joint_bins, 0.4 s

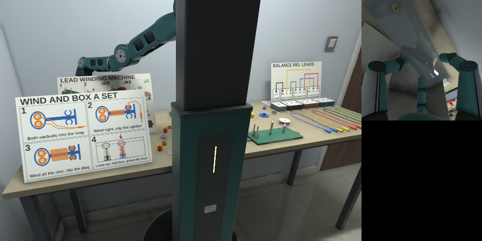R joints -47 54 30 24 -77 118, 431 407 63, -1 -29 -96, 29 -92 27, 66, tips 0 -38 151, 44 25 153, -30 18 151. Torso joints 702. Base. Camera -683 275 468, 88 -27 -40, -29 -96 1

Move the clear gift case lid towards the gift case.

129 125 137 124 116 131 88 128 128 128 128 128 128 128 128 128 128 128 128 128
